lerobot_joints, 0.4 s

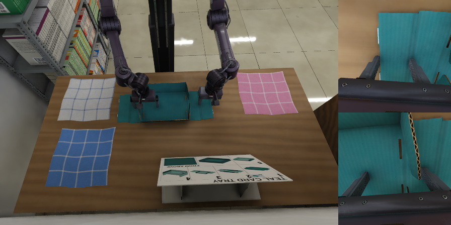R joints 14 5 -18 71 -55 -78 -108, 460 -106 15, 0 0 -100, -2 -100 0, 110. L joints 11 10 0 72 -63 -76 -122, 464 220 14, 0 -5 -100, -6 -100 5, 61. Torso joints 877. Base. Camera 964 12 871, -47 0 -88, 5 100 -2
{"right_j1.pos": 14.4, "right_j2.pos": 5.4, "right_j3.pos": -18.1, "right_j4.pos": 71.0, "right_j5.pos": -54.9, "right_j6.pos": -78.3, "right_j7.pos": -108.4, "right_grip.pos": 100, "left_j1.pos": 11.2, "left_j2.pos": 9.9, "left_j3.pos": -0.3, "left_j4.pos": 72.1, "left_j5.pos": -63.3, "left_j6.pos": -75.7, "left_j7.pos": -122.3, "left_grip.pos": 56, "t1.pos": 876.7, "forward.pos": 0.0, "left.pos": 0.0, "turn_left.pos": 0.0}

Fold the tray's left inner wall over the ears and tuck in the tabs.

{"right_j1.pos": 14.9, "right_j2.pos": 6.0, "right_j3.pos": -19.6, "right_j4.pos": 69.7, "right_j5.pos": -53.5, "right_j6.pos": -77.0, "right_j7.pos": -108.7, "right_grip.pos": 100, "left_j1.pos": 5.4, "left_j2.pos": 14.7, "left_j3.pos": -5.2, "left_j4.pos": 80.7, "left_j5.pos": -56.8, "left_j6.pos": -67.7, "left_j7.pos": -122.7, "left_grip.pos": 55, "t1.pos": 876.1, "forward.pos": -0.1, "left.pos": 0.0, "turn_left.pos": 0.0}
